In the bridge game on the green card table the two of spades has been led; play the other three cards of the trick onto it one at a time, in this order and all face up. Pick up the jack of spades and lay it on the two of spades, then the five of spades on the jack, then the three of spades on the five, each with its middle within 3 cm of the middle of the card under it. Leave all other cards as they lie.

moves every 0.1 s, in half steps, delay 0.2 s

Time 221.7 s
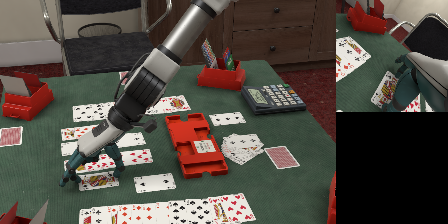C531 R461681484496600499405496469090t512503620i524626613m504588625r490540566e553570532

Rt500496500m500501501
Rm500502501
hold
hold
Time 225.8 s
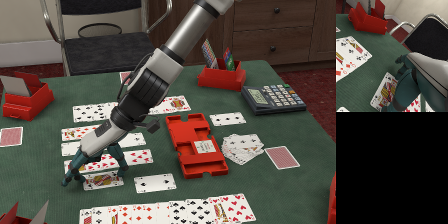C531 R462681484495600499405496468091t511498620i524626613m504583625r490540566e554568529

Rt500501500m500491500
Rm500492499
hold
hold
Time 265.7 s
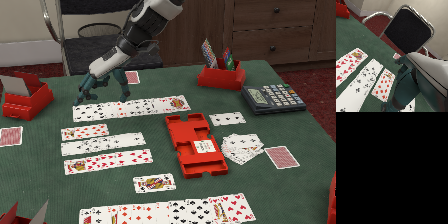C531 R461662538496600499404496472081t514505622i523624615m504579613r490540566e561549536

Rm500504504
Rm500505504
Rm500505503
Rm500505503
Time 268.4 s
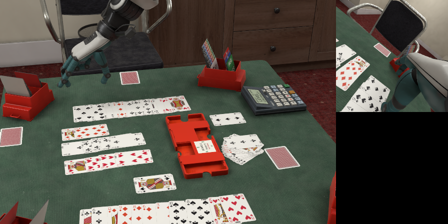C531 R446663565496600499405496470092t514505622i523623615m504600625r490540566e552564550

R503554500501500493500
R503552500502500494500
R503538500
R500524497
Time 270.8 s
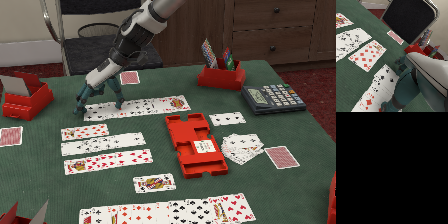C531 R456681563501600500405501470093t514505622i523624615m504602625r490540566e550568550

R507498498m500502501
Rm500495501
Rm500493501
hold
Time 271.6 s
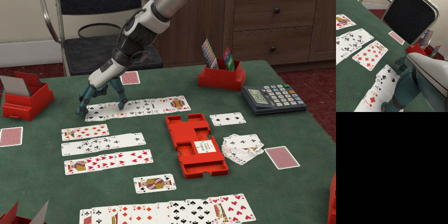C531 R457680562501600500405501470092t514505622i523624615m504600626r490540566e551567550

R519494503e504486511
R513502501
R507506501
R503504497
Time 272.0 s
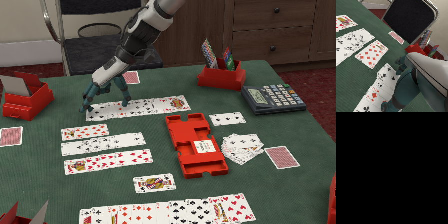C531 R460680563501600500405501470092t514505622i523625615m504599626r490540566e552564551

R504500495
R504500493
R504500490
R503500487
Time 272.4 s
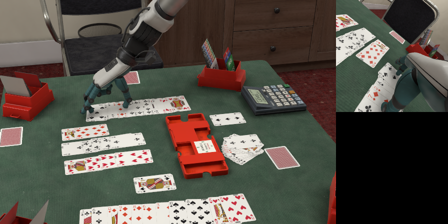C531 R460681563501600500405501470092t514505622i523625615m504599626r490540566e552564551

R503500487
R505500488
R504500493
hold
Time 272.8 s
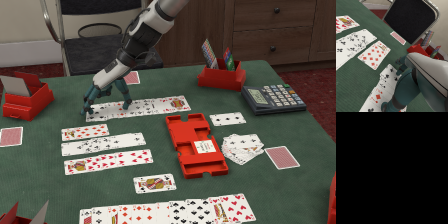C531 R460681561501600500405501470092t514505622i523625615m503599626r490540566e552564550

hold
hold
R504492498
R506486500
R513482506501500496500
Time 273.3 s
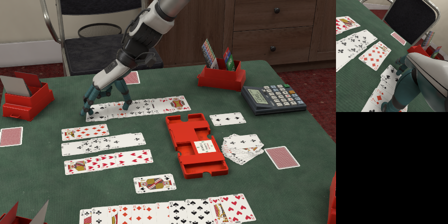C531 R460680560501600500405501470092t514505622i523625614m504599626r490540566e552563550

R521484513502500491500
R518488510
hold
R503496500
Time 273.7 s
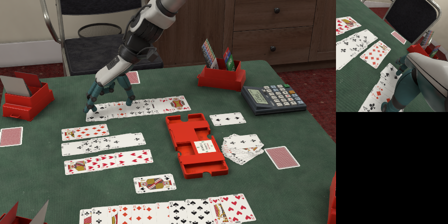C531 R464678562505600501405505470092t514505622i523625614m504599626r490540566e553561549

hold
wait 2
Ri501505496m500514498
hold
Ri501505496m500513498
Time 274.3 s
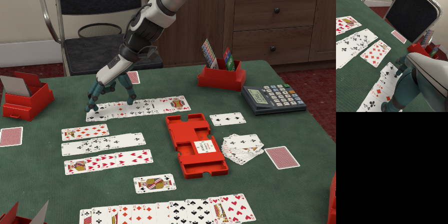C531 R463678562505600501405505470093t514505622i523625614m504602626r490540566e553561549

Ri500505496
hold
Ri500504497
hold
hold
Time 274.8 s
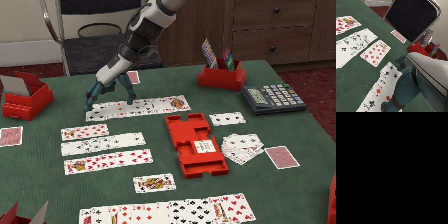C531 R463678562505600501405505470096t514505622i524628612m504614624r490540566e553561549

hold
R503502503
R505510504
R505512504
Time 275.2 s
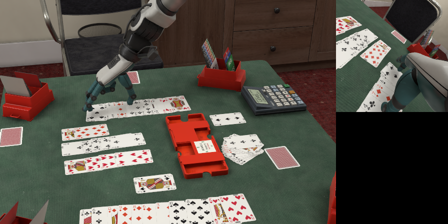C531 R464679563505600501405505470096t514505622i524630610m504614624r490540566e553561549

R503508500
R503502497
R502500494
R502500494m501500501
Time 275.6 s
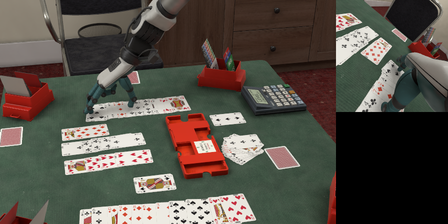C531 R464681563504600501405505470096t514505622i524630610m504615623r490540566e552562550

R504500493m501500502
R505500491m502500502
R504500490m502498502
R504500493m502496501
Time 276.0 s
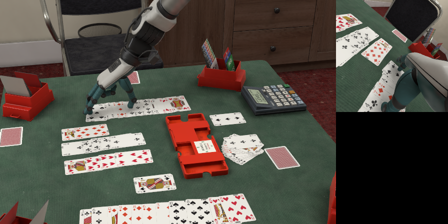C531 R464681562504600501405504470096t514505622i524630610m504617624r490540566e552562549

R504500493m502494501
Rm501494500
Rm500495499
Rm499496499
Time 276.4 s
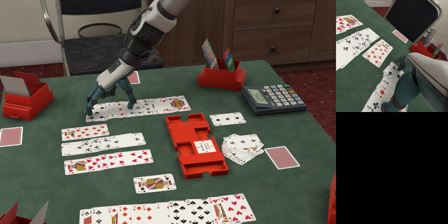C531 R464681561504600501405504470096t514505622i524630610m505613624r490540566e553562549

Rm498498499
R504496498m498500501
R503486500m498502502
R503472500m498499503
R503448500m500502501
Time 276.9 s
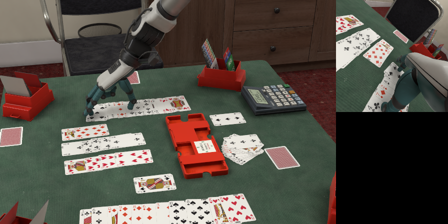C531 R464680561505600501405505470096t514505622i524630610m503614624r490540566e553562548

R503432497502502501500m501501500
R498440496502512510500
R497460497504524520500m501500499
R498476499504532522500m501500499
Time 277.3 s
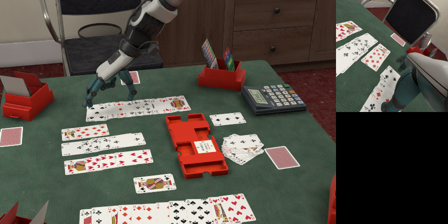C531 R464670561504600502404504472096t514505622i524630610m503615625r490540566e556554546

R501478498504534520500e515488447
R500478497504534517500
R495476496503534518500
R494474498503536518500
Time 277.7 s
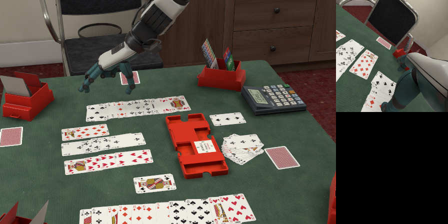C531 R463666560490599505401490493096t514505622i524630610m504615624r490540566e560550538

R494474498501538517500
R494476495500538516500
R493478496501536514500
R493480496501538511500
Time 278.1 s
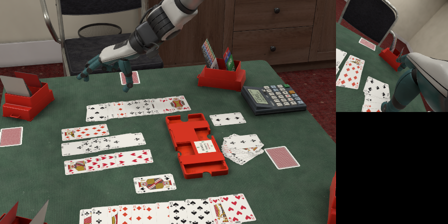C531 R461661561480598509404479519096t514505622i524630610m504615624r490540566e563555518

R494482498499538510500
R494486498496538507500
R493490496495538506500
R491492498495538506500
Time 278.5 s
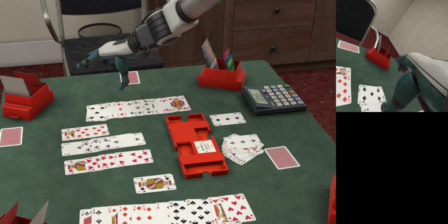C531 R459658561476596514414473543096t514505622i524630610m504615624r490540566e566561507

R493494499495538503500
R491496498493538502500
R493500499493538499500
R493502499493536496500
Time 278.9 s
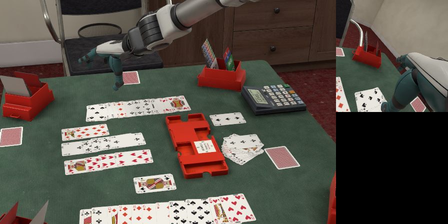C531 R457657560478596515433474569096t514505622i524630610m504615624r490540566e566567503

R492504501491536495500
R490506499490536494500
R492508501490536494500e470526540
R492508501489532491500e468528546
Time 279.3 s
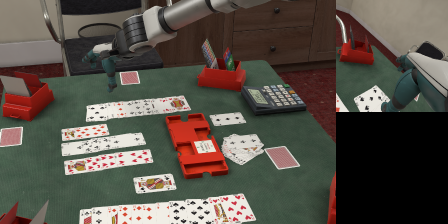C531 R455659560485598514453481586096t514505622i524630610m504615624r490540566e562572507

R490508502488532489500
R490510499486532488500
R492508501486530488500
R496504502491520489500
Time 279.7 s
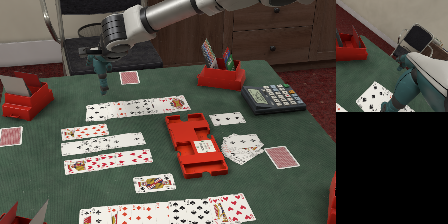C531 R454661560493599509471489595096t514505622i524630610m504615624r490540566e556579517

hold
hold
hold
R503496500
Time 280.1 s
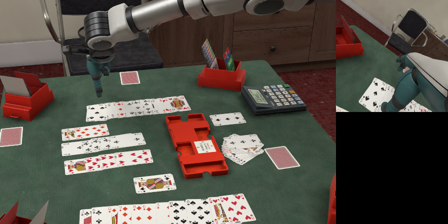C531 R453662560500600504482496598096t514505622i524630610m504615624r490540566e552583523

hold
Ri500496503m500487502
hold
Rm500488501
Rm500495500
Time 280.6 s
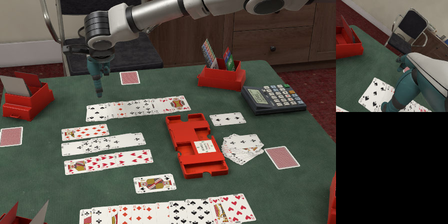C531 R453662560500600504482496598096t514505622i524627613m504605626r490540566e552583523

hold
hold
R501496498
hold
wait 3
